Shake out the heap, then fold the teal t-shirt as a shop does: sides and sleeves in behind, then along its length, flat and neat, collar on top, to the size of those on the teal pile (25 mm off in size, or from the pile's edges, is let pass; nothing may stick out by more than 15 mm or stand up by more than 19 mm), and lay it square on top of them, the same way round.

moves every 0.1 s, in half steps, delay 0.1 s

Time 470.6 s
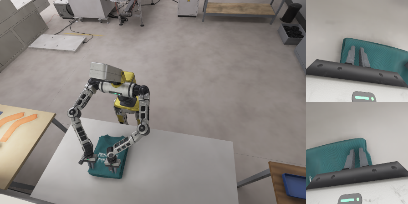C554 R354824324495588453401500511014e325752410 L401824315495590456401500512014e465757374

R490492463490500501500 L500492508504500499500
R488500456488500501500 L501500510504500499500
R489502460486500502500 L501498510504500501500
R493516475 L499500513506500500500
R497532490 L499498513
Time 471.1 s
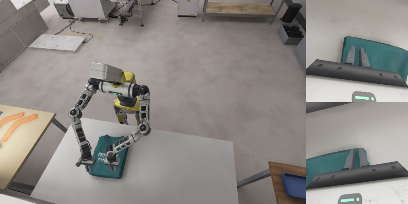C554 R352821315494584446401500511014e328753408 L402821317495591459401500512014e466755374

R499538498 L501498510504500499500
R501534502 L501498510506500498500
R500506500 L501500510
R500478500e491480498 L499500511504500499500
R500462500 L501498510506500498500
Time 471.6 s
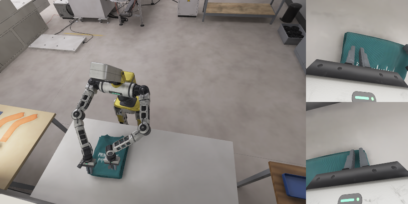C554 R352828314494583445401500511014e331757408 L402821320495593463401500512014e467755374

R500462500 L499496511
R500476500 L500498506502500501500
hold
hold
hold
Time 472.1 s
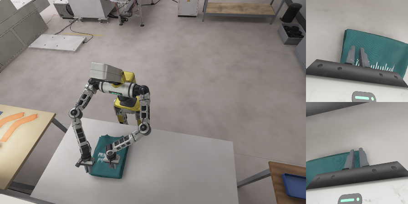C554 R352821314494583445401500511014e329752408 L402821322495594466401499512014e467755373

R475486513502500499540 L476500505500500500522
R452474528504500499540 L452500507
R438468532504500499536 L441500511
R440470531504500499500 L444500509
R442468531504500501500 L446500509
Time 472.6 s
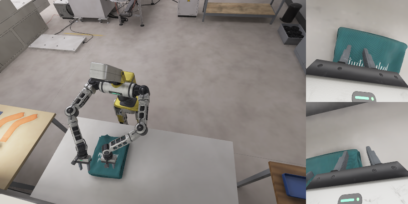C554 R343817319494584447401500511055e320749412 L393821324495594466401499512036e460755374

R443468533506500500500 L444500509
R441468533506500498500 L443500510
R445470534506500498540 L449504510
R462476542508500500540 L469518507
R483482550510500499525 L490532501
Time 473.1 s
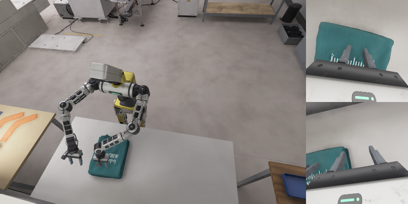C554 R328808328494587450401500511085e306743421 L379821326495594466401499511036e445756376

R493486556512500499500 L499540498
R492486558512500499500e471476531 L500534500
R492486558512500499500 L500506500
R492484558512500499500 L500476500
R493484558512500499500 L500460500
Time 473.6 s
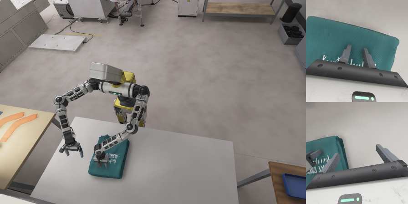C554 R324804343495591459401500511110e298738430 L377828326495594466401499512036e442759378

R492486558512500499500 L502462508504500499500
R492484558512500499500 L506478544516500498500
R492484558512500497500 L511498576526500497500
R493484558513500496500 L510518557520500496500
R492486552512500499500 L504532522
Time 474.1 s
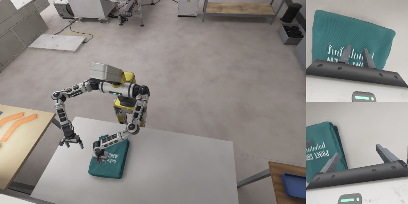C554 R321799360497595470401500511110e291735441 L379821336497597477401499512036e447757376

R495492533508500500500 L499540504
L500534500
L500508500
L500478500
L500462500
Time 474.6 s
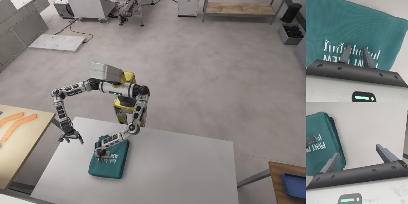C554 R321797366497597475401500511110e290734444 L379828338497598479401500512036e445760377

L502462506504500501500
L510478543516500500500
L515498575526500497500
L511518559520500496500
L504532522
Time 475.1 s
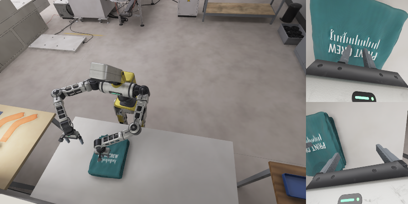C554 R321797366497597475401500511110e290734444 L381822346498599489401499512036e449757376

L501542504504500499500
L500536500
L498506501
L500476500
L500462500
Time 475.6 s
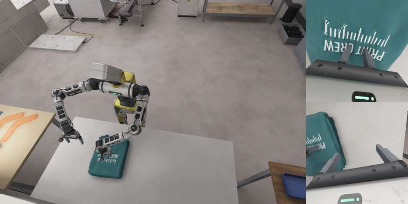C554 R321797366497597475401500511110e290734444 L381829349499600493401500512036e448761377

L500464500
L500476500
hold
hold
hold
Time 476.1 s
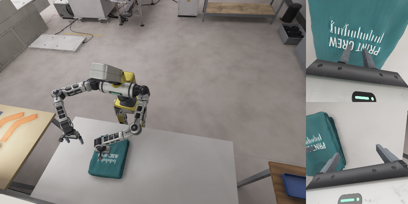C554 R321797366497597475401500511110e290734444 L381821349499600493401500511036e450758376

L515476500498500501500
L531454500496500501500
L541448497494500502500
L546456500496500499540
L551462498496500499540
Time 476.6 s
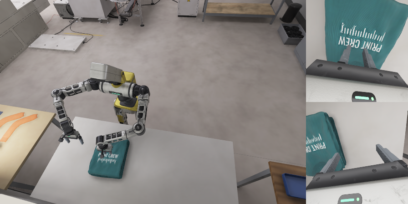C554 R321797366497597475401500511110e290734444 L388813349498599490401499512036e457754374

L556468499494500502540e563476495
L564470499494500500535
L569472501494500500500
L573472500494500500500
L579474501494500500500
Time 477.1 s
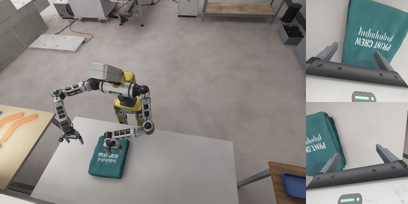C554 R321797366497597475401500511110e290734444 L405804349498599484401500512110e474749373

L585478501494500502500
L589480500494500502500
L596482500494500500500
L598486501494500500500
L584492501496500499500
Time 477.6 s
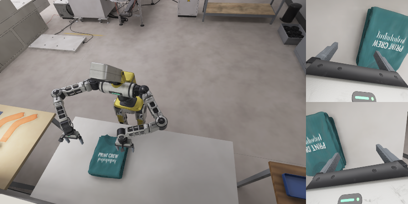C554 R321797366497597475401500511110e290734444 L429798349497597477401499512110e498745380

L565498502498498499500
L557498503498500501500
L552498502498500501500
L534500501
L510500499
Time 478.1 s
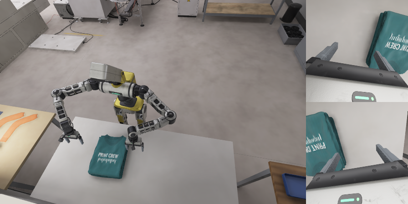C554 R321797366497597475401500511110e290734444 L446797350496597475401499511110e514744391

hold
hold
R533514520503508497460
R563530540506514492460
R574536550508516492460
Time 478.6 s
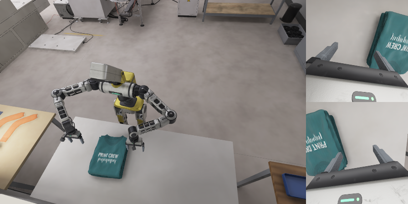C554 R325800369498597476401502515077e290734443 L446797350497597475401500511110e515744391

R569534547508518492480
R566534542507518490500e505506488
R561534539506516490500 L500500500498500501500
R556532536506516492500
R553532535508516492500
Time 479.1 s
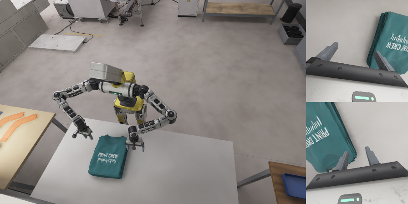C554 R344810382503598483406509532050e292738439 L446797350496596474401499511110e515744392

R546532531507518490500
R539532527507518490500
R533530520508516492500
R528530517508516492500
R518530512507516490500
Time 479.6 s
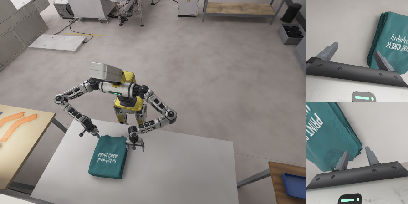C554 R354817388509599489412513546050e294742436 L446797350496596474401499511110e515744392

R510530507506516490500
R505530505505510495500
R502530501
R500530500
R500530500
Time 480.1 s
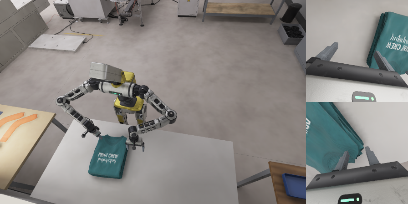C554 R356826389513599492418515555050e295747436 L446797350496596474401499511110e515744392

R500528500
R500526500e505506495
R501516502
hold
R499504502
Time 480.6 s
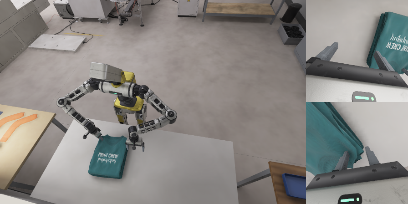C554 R356831389513599492418516554050e296750435 L446797350496596474401499511110e515744392

hold
R498504501500500500495
R500504500
R502504499499500498492 L500500500
R500504500499500496500
R499504502499500496492
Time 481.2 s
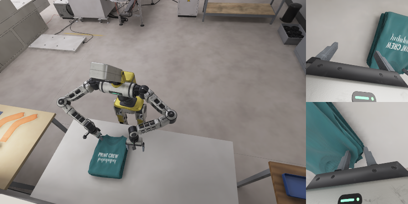C554 R357831389515598490418518554040e295750435 L446797350496596474401499511110e515744392

R501504502499502498500
R500504500499502498496
R500504500499500496500
R499504502499500496494
R501504502498500499500
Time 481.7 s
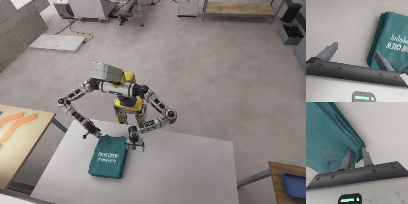C554 R357831388519597488419523554024e294750437 L446797350496596474401499511110e515744392

R500504500498500499500
hold
hold
hold
R495504505502502501510
R491504507502502501518
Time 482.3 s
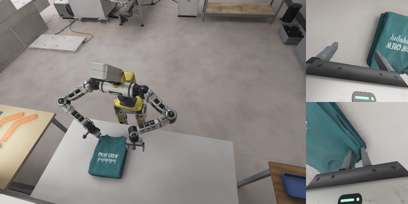C554 R357831388520597486419525554024e294751438 L446797350496596474401499511110e515744392

R491504507
R491500507502500499504
R491488507
R495474504
R496466501
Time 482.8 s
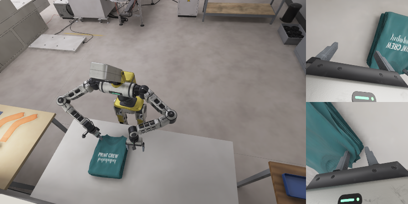C554 R355830390520597487420524555046e293750440 L446797350496596474401499511110e515744392

R496466499
R498478501
hold
hold
hold
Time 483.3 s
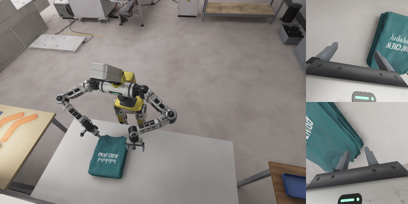C554 R355824390520597488420524555046e291747441 L446797350496596474401499511110e515744392

R484486494497494505540
R470472488494488508540
R463464486494486508540
R463464486494488510524
R463466486494488510500
